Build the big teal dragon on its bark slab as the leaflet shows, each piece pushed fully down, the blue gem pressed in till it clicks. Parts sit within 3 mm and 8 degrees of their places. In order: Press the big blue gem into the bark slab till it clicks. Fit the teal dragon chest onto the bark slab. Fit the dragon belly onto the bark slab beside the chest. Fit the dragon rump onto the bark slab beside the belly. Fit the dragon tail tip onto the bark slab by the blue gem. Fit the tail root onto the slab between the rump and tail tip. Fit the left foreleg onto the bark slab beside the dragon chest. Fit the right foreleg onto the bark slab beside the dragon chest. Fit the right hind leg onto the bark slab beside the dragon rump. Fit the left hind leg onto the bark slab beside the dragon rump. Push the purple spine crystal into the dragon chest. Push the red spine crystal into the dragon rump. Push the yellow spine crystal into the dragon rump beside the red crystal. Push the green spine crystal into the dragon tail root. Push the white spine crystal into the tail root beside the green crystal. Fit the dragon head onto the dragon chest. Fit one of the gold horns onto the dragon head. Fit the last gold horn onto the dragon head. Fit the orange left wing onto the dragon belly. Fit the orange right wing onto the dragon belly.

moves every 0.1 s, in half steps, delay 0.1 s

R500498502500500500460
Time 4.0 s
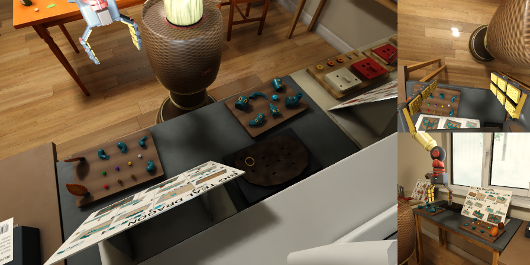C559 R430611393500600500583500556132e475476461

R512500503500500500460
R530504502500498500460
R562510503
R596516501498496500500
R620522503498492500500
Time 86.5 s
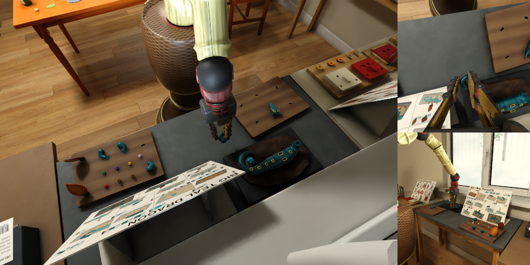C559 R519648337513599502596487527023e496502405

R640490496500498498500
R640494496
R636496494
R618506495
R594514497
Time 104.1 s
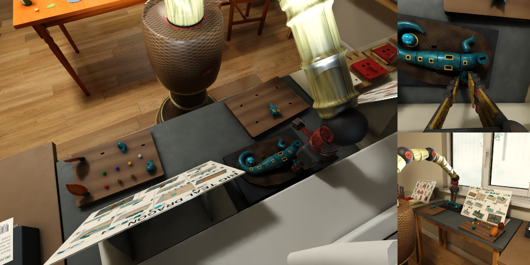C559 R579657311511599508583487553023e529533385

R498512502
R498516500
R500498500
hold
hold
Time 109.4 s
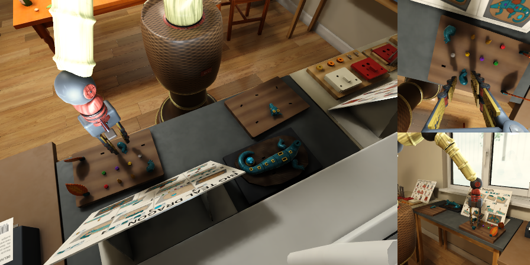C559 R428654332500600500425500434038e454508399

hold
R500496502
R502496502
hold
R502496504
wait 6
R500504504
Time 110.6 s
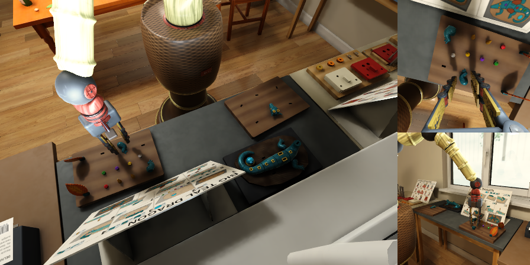C559 R428654332500600500425500434038e454508399

R500512504
R500524504
R500528502
R500524504
R500512502
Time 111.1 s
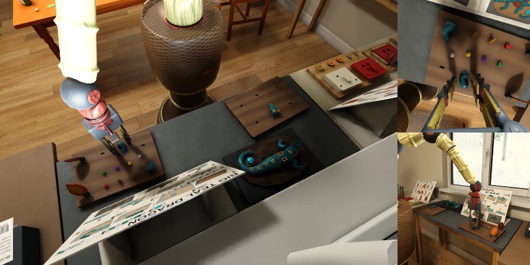C559 R428660332501600500425501434038e453511397

hold
hold
R500496502500500500477
R500498502
hold
hold
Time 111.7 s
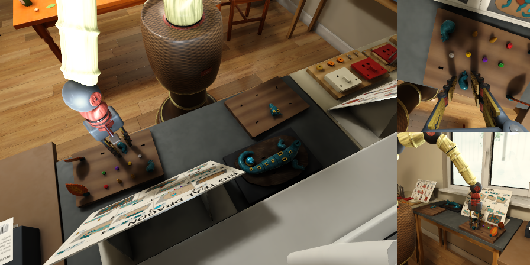C559 R428661332501600500425501434038e453512396

hold
hold
hold
hold
hold
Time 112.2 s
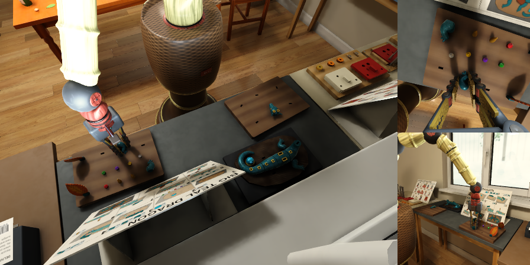C559 R428661332501600500425501434025e453512396

hold
hold
R500490504
R500484504
R500476502
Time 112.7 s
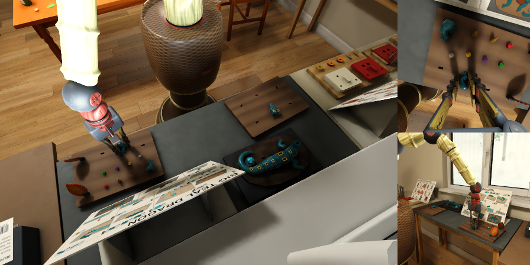C559 R428661332501600500425501434024e453512397

R500474502
R500478502
hold
hold
hold
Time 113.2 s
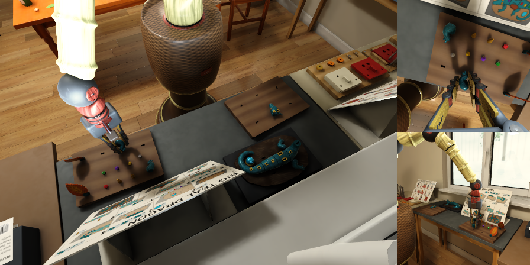C559 R428656333501600500425501434024e454510398

R512486503
R530474506
R567466510
R599468515
R623474515500498500500
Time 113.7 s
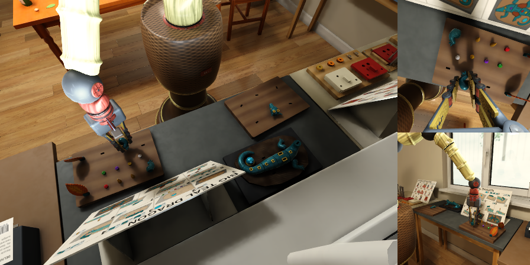C559 R434653333500600500425500434024e458506400

R629480515
R631484517
R631484517
R631484515500498498500
R631484511
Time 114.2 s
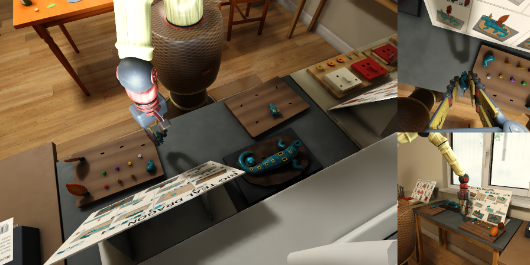C559 R470648337499600500425499434024e478499405

R632484505
R632486499502498498500
R632486489
R631486481500498498500
R629486473500498496500
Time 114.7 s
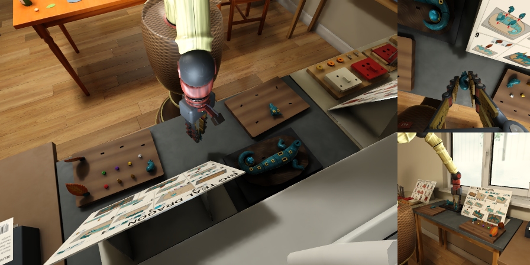C559 R503645336499600501426500432024e494499405

R626488463
R623488451500498498500
R621490443500498498500
R614490433
R610490428498498498500
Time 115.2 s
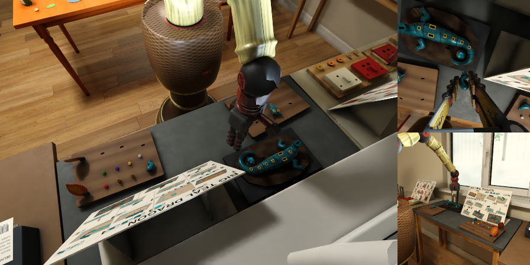C559 R534643324499600501428500431024e509506398

R606492424
R602496428
R587506437
R569514450
R540520472
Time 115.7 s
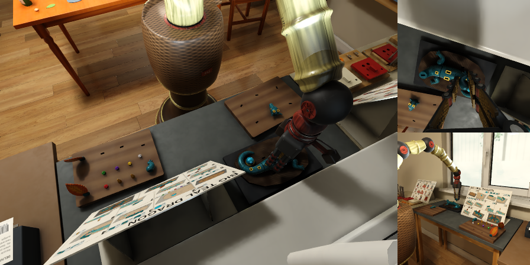C559 R558643308499600501428500430024e520519390

R515520489
R500512500
R496502502500500498500
hold
R498498500
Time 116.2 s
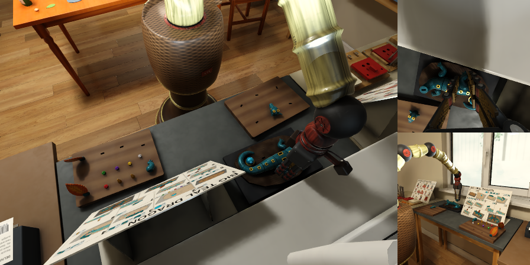C559 R563647304500600500428500430024e523525387

hold
hold
hold
R496494502
hold
